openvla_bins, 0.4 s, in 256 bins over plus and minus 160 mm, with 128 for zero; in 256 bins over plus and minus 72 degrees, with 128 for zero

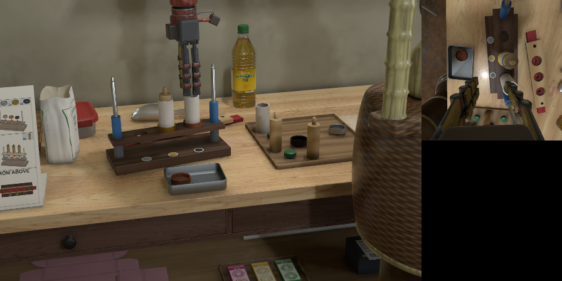R -62 -149 1696, 3 93 38, -32 -35 88, 59. Camera 742, -3 -92 -39

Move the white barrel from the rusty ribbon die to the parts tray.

133 126 168 128 126 127 114
